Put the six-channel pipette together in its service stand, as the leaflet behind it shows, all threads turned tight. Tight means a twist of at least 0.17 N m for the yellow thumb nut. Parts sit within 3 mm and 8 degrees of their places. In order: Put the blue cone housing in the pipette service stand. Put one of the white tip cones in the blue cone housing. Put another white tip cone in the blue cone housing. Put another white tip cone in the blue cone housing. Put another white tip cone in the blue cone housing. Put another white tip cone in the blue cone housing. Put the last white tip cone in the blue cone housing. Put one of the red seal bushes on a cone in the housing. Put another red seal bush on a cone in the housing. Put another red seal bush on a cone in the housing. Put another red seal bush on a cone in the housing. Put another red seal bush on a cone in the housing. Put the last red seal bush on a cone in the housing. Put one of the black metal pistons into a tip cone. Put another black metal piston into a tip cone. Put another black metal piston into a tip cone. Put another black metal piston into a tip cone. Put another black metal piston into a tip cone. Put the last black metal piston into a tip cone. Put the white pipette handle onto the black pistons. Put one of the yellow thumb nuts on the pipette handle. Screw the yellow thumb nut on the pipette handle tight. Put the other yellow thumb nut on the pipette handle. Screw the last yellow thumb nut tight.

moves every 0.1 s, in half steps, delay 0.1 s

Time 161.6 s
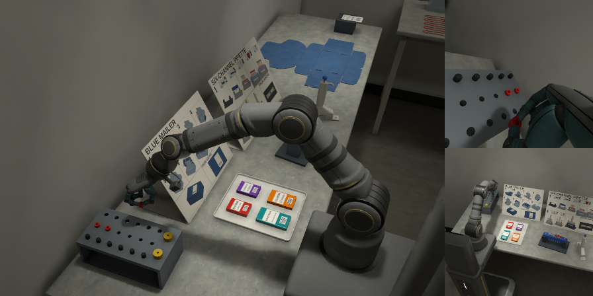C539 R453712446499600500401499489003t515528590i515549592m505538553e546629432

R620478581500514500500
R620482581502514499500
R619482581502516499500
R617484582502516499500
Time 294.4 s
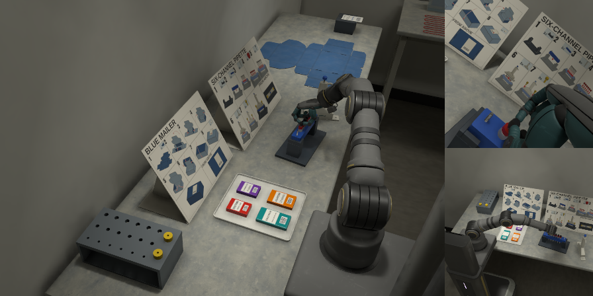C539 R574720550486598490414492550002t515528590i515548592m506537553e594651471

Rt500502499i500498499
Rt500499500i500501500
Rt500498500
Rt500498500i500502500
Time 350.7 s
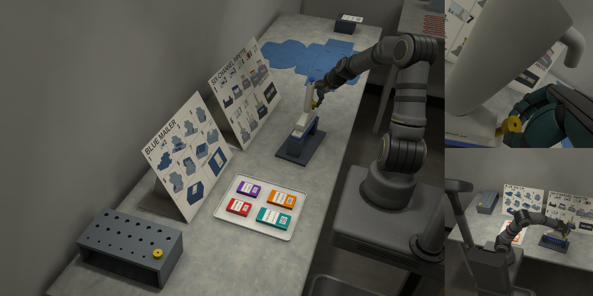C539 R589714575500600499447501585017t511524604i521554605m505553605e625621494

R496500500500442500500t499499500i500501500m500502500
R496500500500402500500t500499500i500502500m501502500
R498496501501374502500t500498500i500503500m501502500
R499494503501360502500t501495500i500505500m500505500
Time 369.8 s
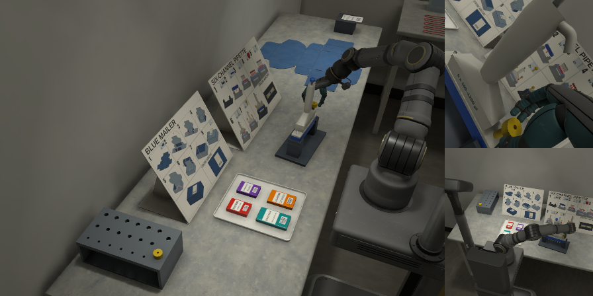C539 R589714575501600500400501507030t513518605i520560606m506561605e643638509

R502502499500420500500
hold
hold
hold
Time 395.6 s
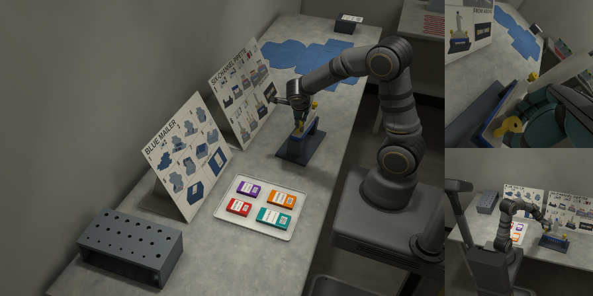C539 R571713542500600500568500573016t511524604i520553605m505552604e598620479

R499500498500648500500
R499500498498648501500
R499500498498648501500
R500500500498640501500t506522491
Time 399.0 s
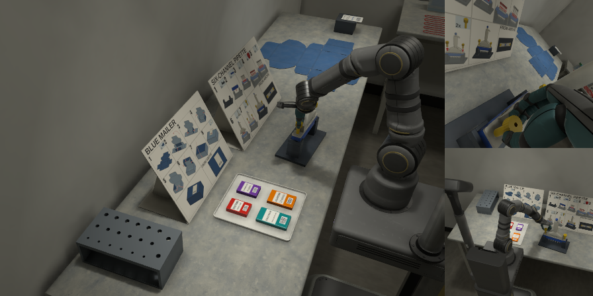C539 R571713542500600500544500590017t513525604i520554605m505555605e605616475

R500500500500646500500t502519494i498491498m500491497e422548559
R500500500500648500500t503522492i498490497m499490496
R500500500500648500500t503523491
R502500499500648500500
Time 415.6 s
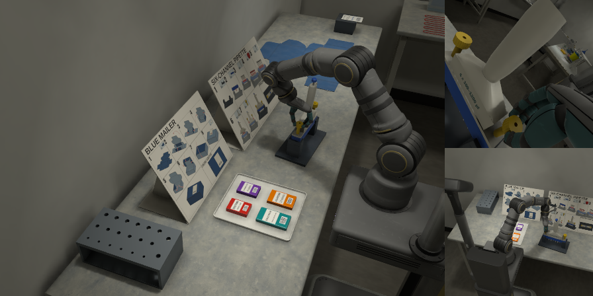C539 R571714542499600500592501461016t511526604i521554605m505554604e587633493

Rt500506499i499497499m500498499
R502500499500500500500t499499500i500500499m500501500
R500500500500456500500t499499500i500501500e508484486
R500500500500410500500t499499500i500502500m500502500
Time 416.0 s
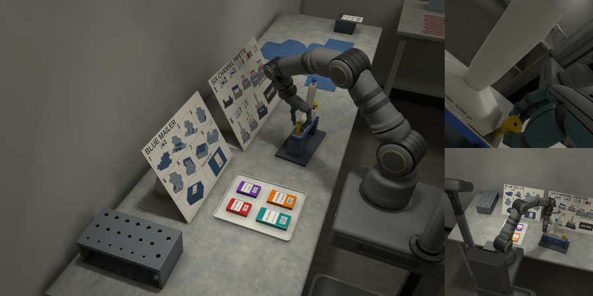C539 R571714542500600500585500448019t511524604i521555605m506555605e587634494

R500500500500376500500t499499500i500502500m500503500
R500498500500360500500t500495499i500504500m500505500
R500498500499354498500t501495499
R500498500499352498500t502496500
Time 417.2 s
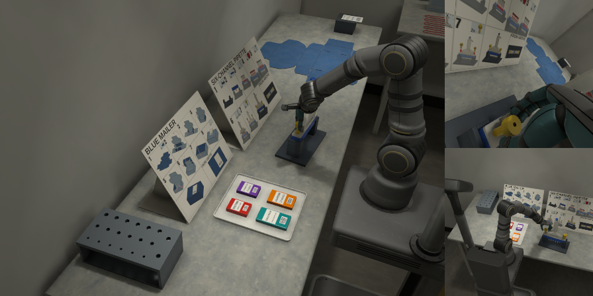C539 R571714542501600500508499600030t512518605i520560606m506560605e610614472

hold
hold
Rt500507500i500493500m500495501
Rt500511500m500490501
Rt500506499i500493499m500490500
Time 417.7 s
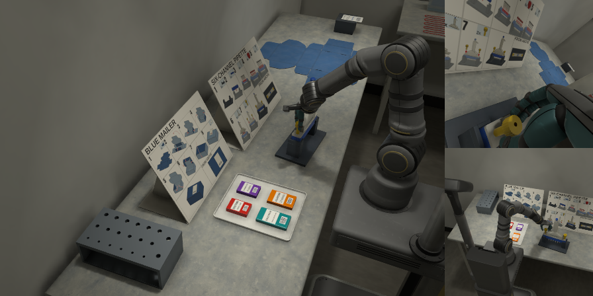C539 R571714542501600501507499600024t512521605i521557606m506558605e610614472

R501502502500506500500t500503499i499498499m500499499
R501502502500546500500t501509497i499494498m499496497
R498500501500590500500t502519494i498490497m499492496
R498500501500626500500t503526490i498487496m499488495
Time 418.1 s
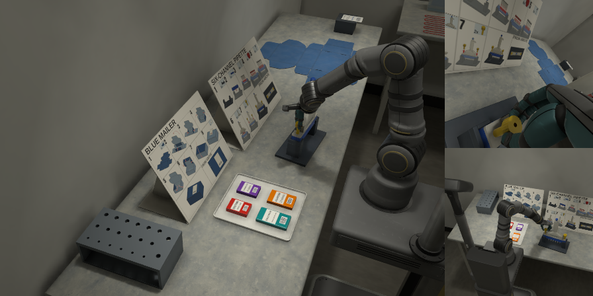C539 R571714542500600500519499598018t512524604i520554605m505555605e607615474

R500500500500640500500
R499500498500646500500e425548558
R501500497500646500500
R500500500500648500500
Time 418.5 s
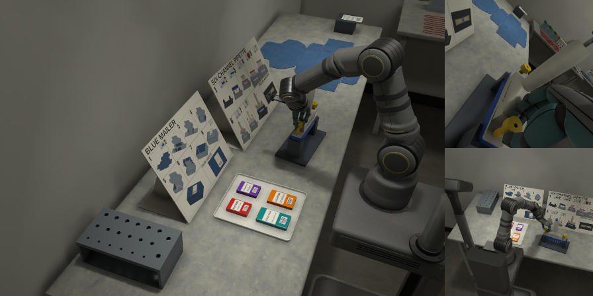C539 R571714542500600501582500557016t512525604i520553605m505554605e595622482

R500500500498648501500
R500500500498648501500
R500500500498638501500
R500500500500600500500
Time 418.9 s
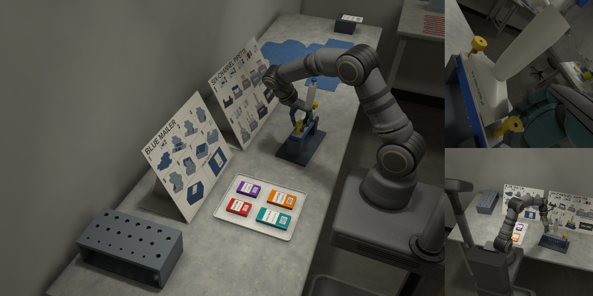C539 R571714542500600500597500477016t512525604i521553605m505554605e588632492

R500500500500556500500t503518494i498491497m500492497
Rt501506498i499497499m500497499
R500500500500498500500t500499500i500501500m500501500
R500500500500454500500t500499500i500501500
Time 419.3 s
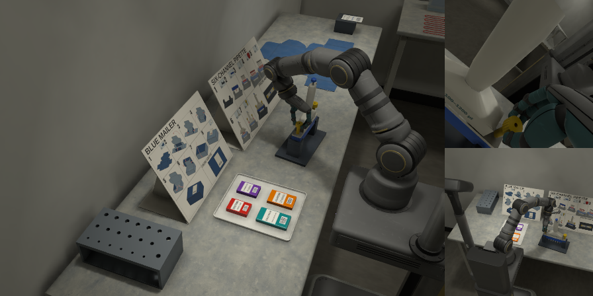C539 R571714542500600500584500446018t511524604i521553605m505554605e587634495

R500500500500410500500t500499500i500502500m500502500
R499500498500376500500t500499500i500503500m500503500e521450447
R499498498499360498500t500496500i500506500m500505500
R500498500499352498500t500496500
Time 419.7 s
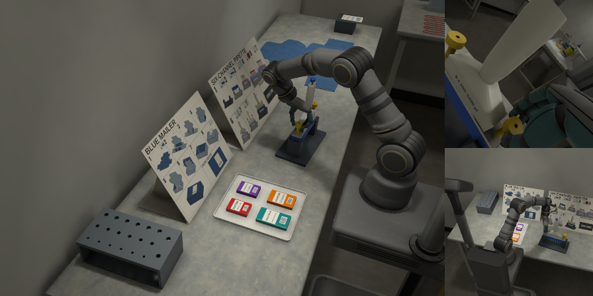C539 R571714542499600500600501491023t512521604i521556605m505557605e589628488

R498498501501352497500m501503500
R498498501502352499500t501499500
R497500499500352500500i500502500
R497500499499352498500
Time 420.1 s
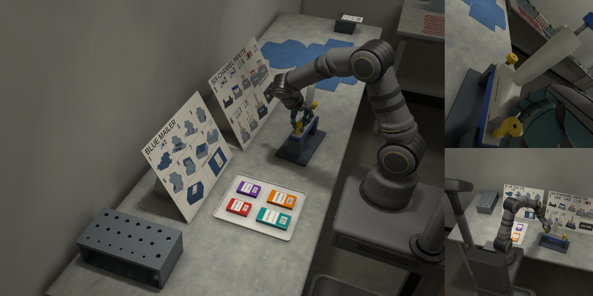C539 R571714542500600501574499567030t512518604i520559605m505561605e600619478

R499500496499360498500
R499500496500398500500
R499500496500442500500t500503500i500498500m500498500
Rt500509500i500492500m500492500
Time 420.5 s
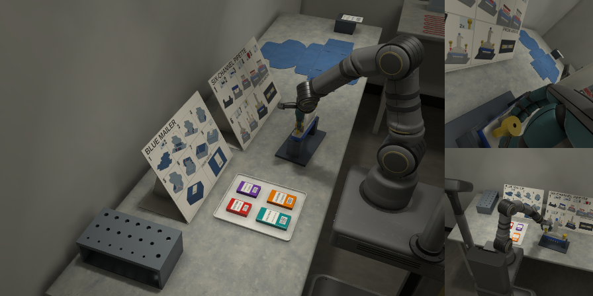C539 R571714542501600501512499599030t513518604i520561605m505561605e610614472

R498500501500494500500t500505500i500495500m500496500
Rt500507498i499497499m500497499
R501500502500508500500t501514495i499495498m500495497
R501500502500546500500t502522492i498491497m499491496
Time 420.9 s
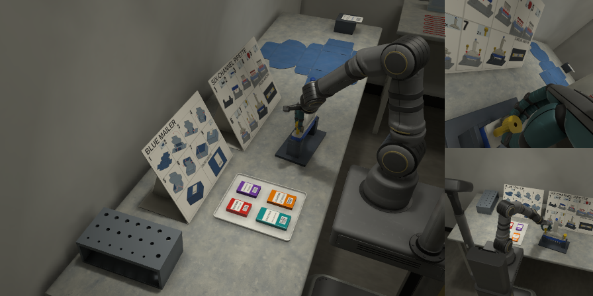C539 R571714542501600501507499600019t513524604i520556605m505556605e610614472

R499500503500592500500i499490497
R499500503501626502500i498489497m499491497
R501500502500642500500t503521492
R500500500500646500500e424548558
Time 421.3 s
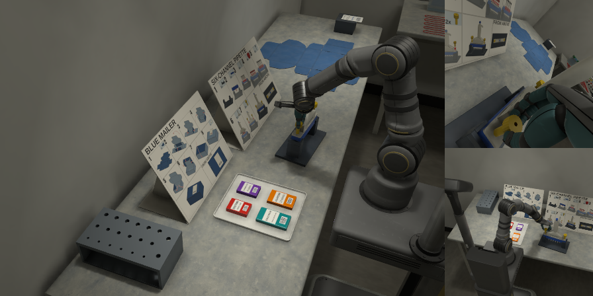C539 R571714542500600501552500585016t512525604i520554604m505553604e601618477

R500500500500648500500
R502500499498650501500
R502500499498650501500
R500500500498650501500
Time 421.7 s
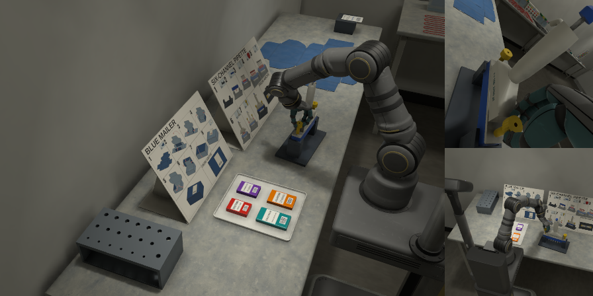C539 R571714542500600500598500519016t511525604i519555605m504553604e590627487

R500500500500640500500
R500500500500602500500
R500500500499558498500t503516495i499492498m500494498
Rt501505498i500497499m500498499
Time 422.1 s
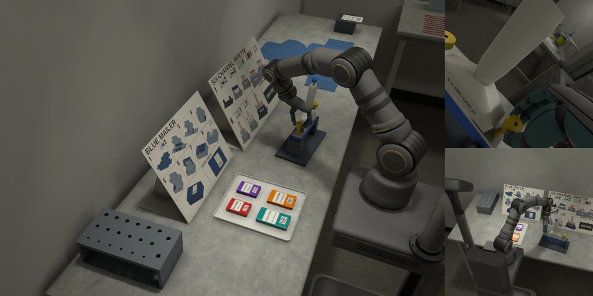C539 R571714542500600501587501451016t512526604i519555605m504553604e587634494

R500500500498500501500t500499500i500501500m500501500
R500500500498456501500t500499500i500501500m500501500
R500500500500410500500t500499500i500502500m500502500
R500500500500376500500t500499500i500503500m500503500e521450447
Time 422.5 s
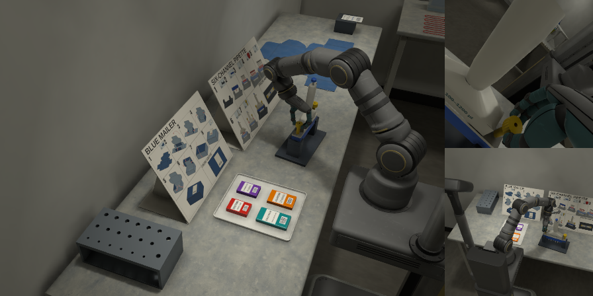C539 R571714542500600500590500457020t512523604i520556605m504555604e587633492

R500498500500360500500t500498500i500504500m500504500
R500498500499354498500t499498500i500501500m500502500
R499498498501350497500
R497498499501350497500
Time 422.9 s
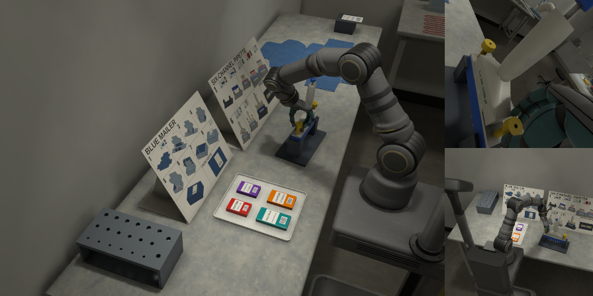C539 R571714542500600500595500531026t512520604i519559605m504558604e593623483

R497498499500352500500
R497500499500352500500
R499500496500360500500
R499500496500398500500t501499500i500501500m500501500
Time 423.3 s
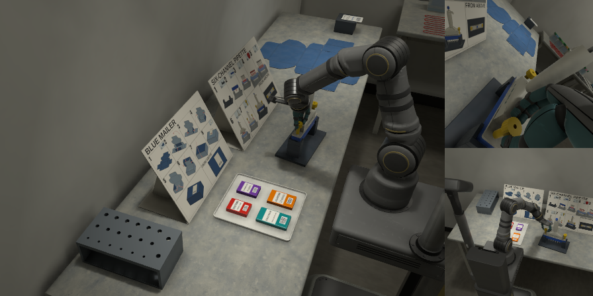C539 R571714543500600500541500591026t511520604i520558605m504558604e606615474

R499500496
R497500499500478500500i500502501m501502501
Rt501499501
Ri500501500
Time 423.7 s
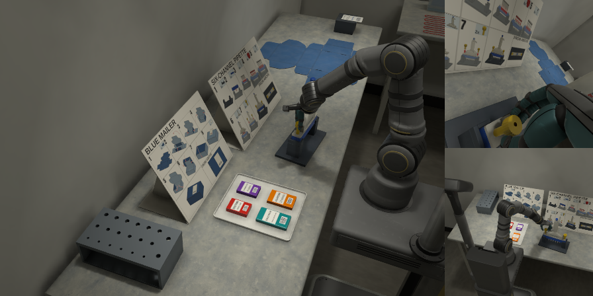C539 R571714542500600501507499600028t512519604i520560605m505560605e610614472

hold
Rt500506500i500493500m500495500
Rt500507500i500489500m500490500
Ri500492500m500495500
Ri500499500m500499500
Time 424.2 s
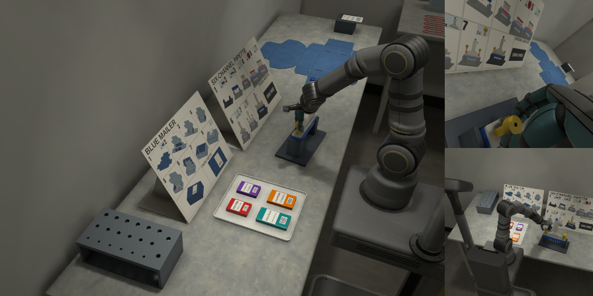C539 R571714542500600501507499600020t513523605i520555606m505555606e610614472

R500502500500524500500t501510497i499495498m500496498
R500502500500568500500t502519493i499490496m499491496
R501502502500610500500t502525490i498486495m499488494
R500500500500634500500i498488496
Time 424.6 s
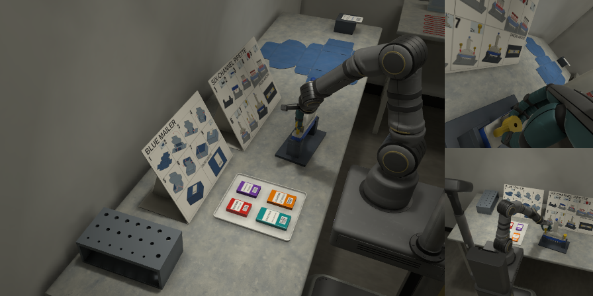C539 R571714542500600501527499596017t513524604i520553605m505554605e605616474

R500500500500644500500
R500500500500646500500t503524491m500489496e428552559
R500500500500648500500
R500500500498648501500
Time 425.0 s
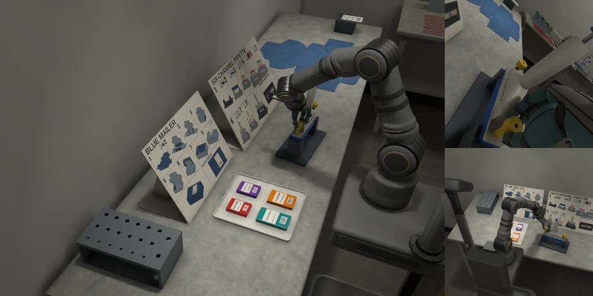C539 R571714542500600501588500548016t512525604i520553605m505554605e593623483

R499500498498648501500
R499500498498646501500
R499500498500622500500
R500500500500578500500
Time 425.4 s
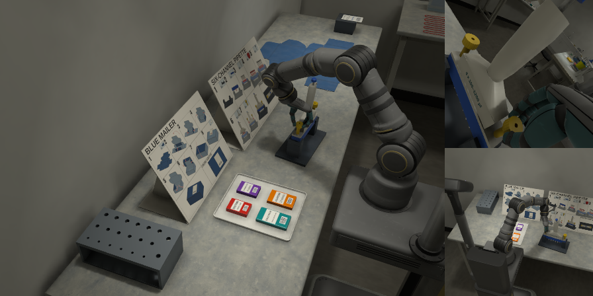C539 R571714542500600500595500468016t512525604i520553605m505554605e587633493

Rt502513497i499494499m500494498
Rt500501500i500500501m500499500
R500500500500478500500t500499500i500501500m500501500
R500500500500432500500t500499500i500502500m500502500
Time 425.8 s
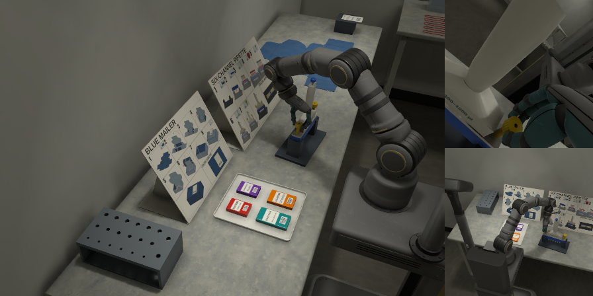C539 R571714542500600500584500446019t511523605i520553606m506554605e587634495

R500500500500390500500t500499499i500503499m500503499e516458456
R499500498499364498500t500499500i500503500m500503500
R500498500499354498500t500496499i500505500m500505500
R498498501499352498500i500505500
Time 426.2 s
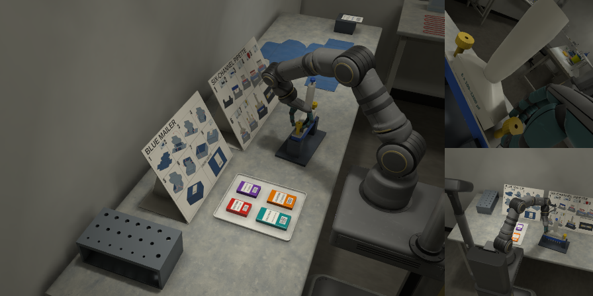C539 R571714542500600500600500501024t512520605i520556605m506558605e590627487

R498498501499352498500
R498500501501352497500t501499500i500504500
R499500498500352500500
R499500498500352500500i500504500
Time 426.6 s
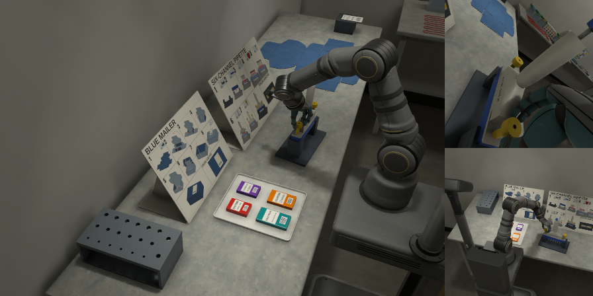C539 R571714542501600500566499575030t512517604i520559605m506561605e601618477

R499500496500378500500t500501500
R499502496500422500500i500502500
R497502499500462500500t500505500i500495500m500495500
Rt500510500i500490500m500490500
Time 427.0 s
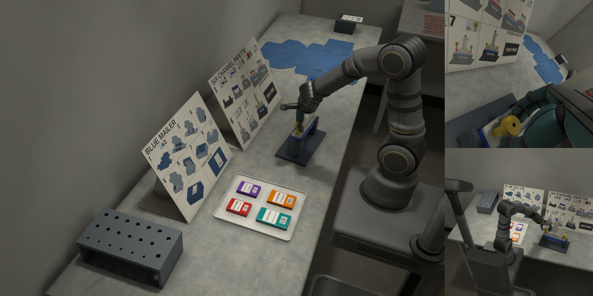C539 R571714542501600501510499600031t513518604i520562605m506560605e610614472

Rt500510500i500489500m500490500
Rt500503500i500496500m500495500
R500500500500526500500t500503499i500500499m500499499
R498500501500570500500t501513496i499496498m499495497
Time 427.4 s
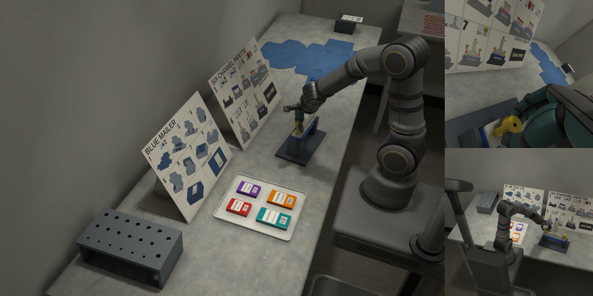C539 R571714542500600501507499600019t513523605i520555606m506553606e610614472

R498500501500610500500t502522492i498491497m499491495
R498500501500634500500t503522491i498490497m499490495
R500500500500644500500t504523491i499489497m500490496
R500500500500648500500e426552560
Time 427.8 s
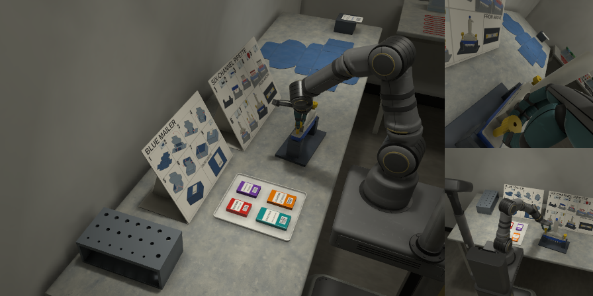C539 R571714542500600500561499579016t511525604i520554605m505552604e599619478

R500500500500648500500
R500500500500648500500
R500500500498648501500
R501500502499648503500
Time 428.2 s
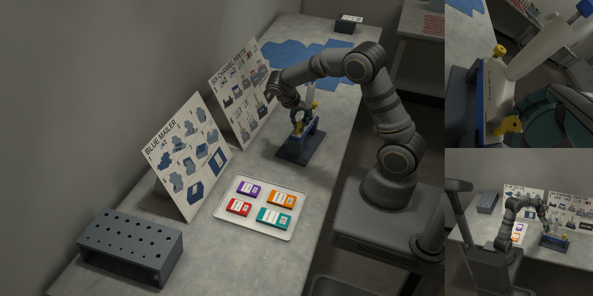C539 R571714542500600500600500509015t511525604i521553605m506552605e589628488

R501500502500624500500
R501500502500580500500
Rt503512497i499495499m499495498
Rt500499500i500499500m500499500
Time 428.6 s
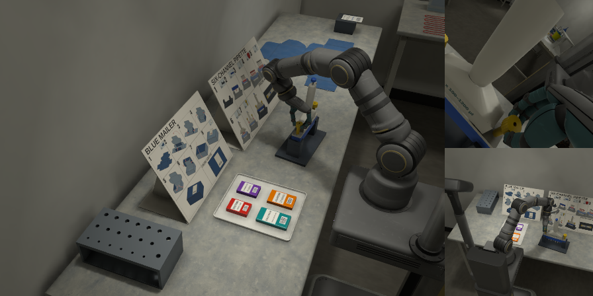C539 R570714542500600500586500449015t511525604i521554605m506552605e587634494

R501500502500480500500i500501500m500501500
R501500502500432500500t500499500i500502500m500502500
R501498502500390500500t500499500i500503500m500503500e516458456
R500498500500366500500t500498500i500503500m500503500
